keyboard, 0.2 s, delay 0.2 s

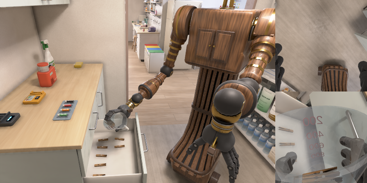R -142 674 869, -65 39 -65, -59 -80 10, 77, tips 0 -52 145, 23 40 147, 0 42 146, -23 44 147. L 254 473 413, 0 100 -1, -77 0 64, 126, tips 0 76 145, 23 -74 147, 0 -74 147, -23 -74 147. Camera 922, 1 46 89, 100 -2 0

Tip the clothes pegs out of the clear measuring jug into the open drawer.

R> a3 f21 s7 i8 q5 j8 x15
